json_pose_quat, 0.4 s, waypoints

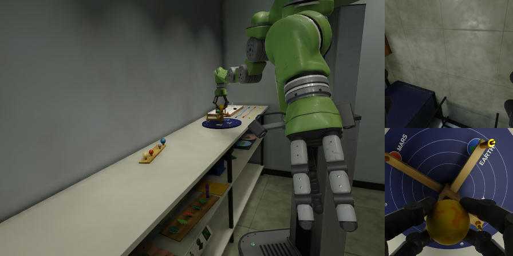R 181 -790 126, 0 1 -100, -100 -6 0, 23, tips 19 -20 145, 18 19 145, -18 18 145, -18 -20 145. L 293 673 247, 4 50 -87, -54 -72 -44, 126, tips 18 74 147, 18 -74 147, -18 -74 147, -18 74 147. Base. Camera 470 925 437, -3 -97 -25, -100 5 -7
{"right": {"position": [0.181, -0.790, 0.126], "rotation": [0.003, -0.727, 0.687, 0.001], "gripper": 0.023, "thumb": [0.019, -0.020, 0.145], "index": [0.018, 0.019, 0.145], "middle": [-0.018, 0.018, 0.145], "ring": [-0.018, -0.020, 0.145]}, "left": {"position": [0.293, 0.673, 0.247], "rotation": [0.252, -0.926, 0.277, 0.054], "gripper": 0.126, "thumb": [0.018, 0.074, 0.147], "index": [0.018, -0.074, 0.147], "middle": [-0.018, -0.074, 0.147], "ring": [-0.018, 0.074, 0.147]}, "base": [0.000, 0.000, 0.000]}

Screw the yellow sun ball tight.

{"right": {"position": [0.181, -0.790, 0.128], "rotation": [0.001, -0.340, 0.941, 0.003], "gripper": 0.008, "thumb": [0.019, -0.009, 0.140], "index": [0.018, 0.001, 0.138], "middle": [-0.018, 0.000, 0.137], "ring": [-0.018, 0.000, 0.137]}, "left": {"rotation": [0.251, -0.926, 0.277, 0.054]}}
